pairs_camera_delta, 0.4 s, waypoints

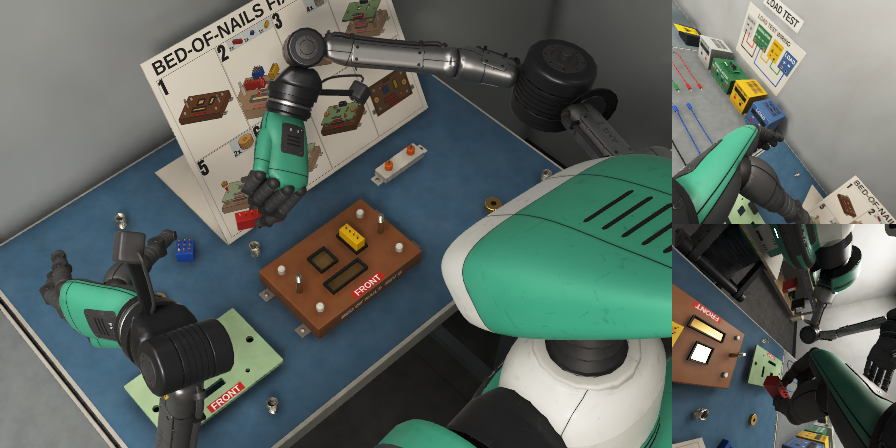R -102 -17 1267, -52 65 55, 28 74 -61, 2, tips 15 36 124, 15 61 125, 7 45 62, -10 42 56, -22 42 51. L -230 29 984, 1 -48 87, 97 -22 -13, 96, tips 15 12 123, 21 -106 124, 4 -106 125, -13 -107 122, -28 -104 102. Camera 1156, -1 -61 -80

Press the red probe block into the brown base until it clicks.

R: position x=+94 y=+44 z=+40 rotation rx=-0.6 ry=-13.3 rz=-17.9 grip=-2 thumb thumb_x=+2 thumb_y=+19 thumb_z=-7 index index_x=+3 index_y=-19 index_z=-7 middle middle_x=+0 middle_y=+0 middle_z=+0 ring ring_x=+0 ring_y=+0 ring_z=+1 little little_x=+0 little_y=+0 little_z=+0 | L: position x=+0 y=+0 z=+0
